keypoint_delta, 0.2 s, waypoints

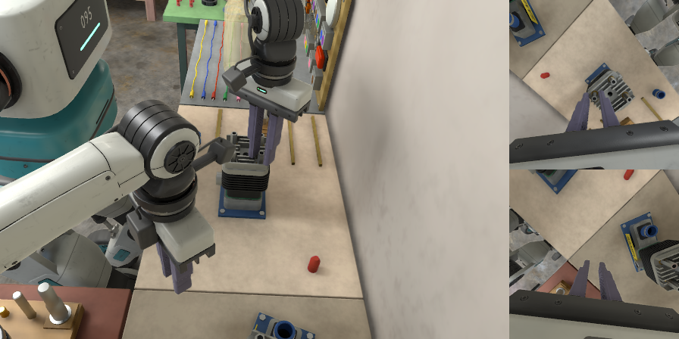R -72 506 282, 0 100 0, 61 0 -79, 22. L 53 482 528, 0 100 0, -82 0 57, 22. Base. Camera 644, 6 70 71, 100 -8 0

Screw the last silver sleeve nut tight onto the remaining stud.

R500500500 L499500500517500485484500516 B500500500
